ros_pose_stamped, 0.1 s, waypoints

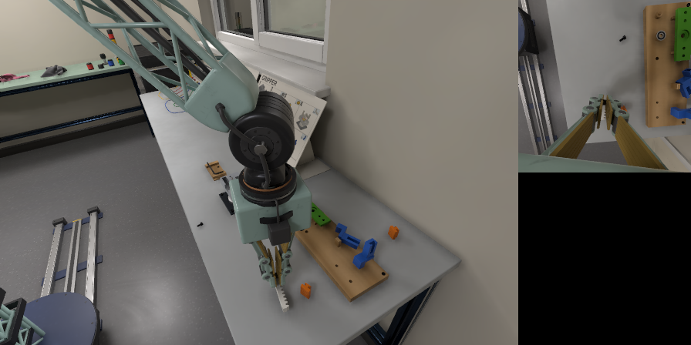R 833 -494 60, 0 -1 -100, 97 -22 0, 7. Base. Camera 696 -780 557, 32 75 -58, 89 -45 -8
pose: {position: {x: 0.8330, y: -0.4941, z: 0.0604}, orientation: {x: 0.782, y: 0.623, z: 0.000, w: 0.003}}
gripper: {position: 0.0066}
base: {forward: 0.0000, left: 0.0000, turn_left: 0.000}

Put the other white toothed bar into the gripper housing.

pose: {position: {x: 0.8334, y: -0.4921, z: 0.1159}, orientation: {x: 0.780, y: 0.626, z: -0.001, w: 0.002}}
gripper: {position: 0.0000}
base: {forward: -0.0002, left: 0.0002, turn_left: 0.000}
